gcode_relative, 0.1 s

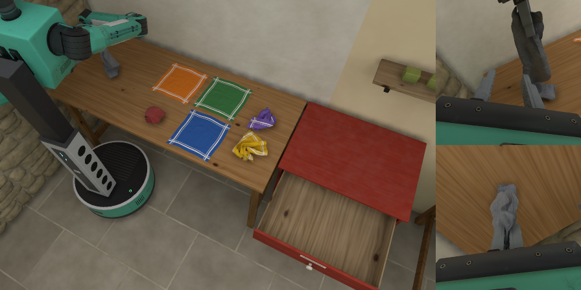R 480 64 1055, -1 0 -100, -82 58 1, 5. L 373 170 1035, 95 -26 -15, -30 -79 -54, 44. Base. Camera -707 -1181 2385, 48 20 -85, 33 -94 -4

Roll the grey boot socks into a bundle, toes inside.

T1 G91 G1 X0.8 Y2.0 Z-3.8 A-0.1 B0.0 C4.2 S0.0
